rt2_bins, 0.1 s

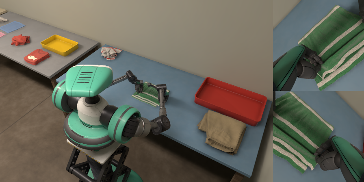R 609 -110 31, -21 5 -98, 97 10 -21, 0, tips 14 45 122, 22 57 126, 1 52 125, -12 47 122, -27 49 109. L 608 90 30, -21 -4 -98, -97 14 21, 0, tips 14 -50 120, 24 -58 126, 4 -60 127, -13 -50 122, -27 -52 109. Base. Camera -497 -650 1296, 60 41 -68, 55 -84 -3

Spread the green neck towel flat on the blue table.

0 128 128 128 128 128 128 255 128 128 128 128 128 128 128 128 128 128 128 128 128 128 128 128 128 128 128 128 128 255 128 128 128 128 128 128 128 128 128 128 128 128 128 128 128 128 128 128
